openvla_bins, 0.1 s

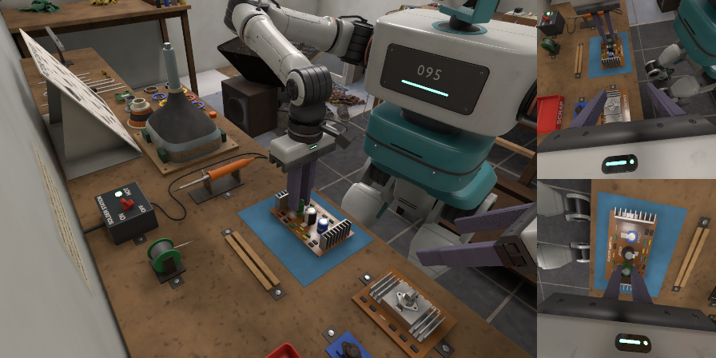R 66 48 700, -1 78 63, -80 37 -47, 20. L 271 93 495, -39 27 88, 80 -37 47, 94. Base. Camera 517, 0 -78 -63

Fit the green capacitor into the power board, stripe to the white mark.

128 129 129 128 128 128 1 128 128 128 128 128 128 187 128 128 128
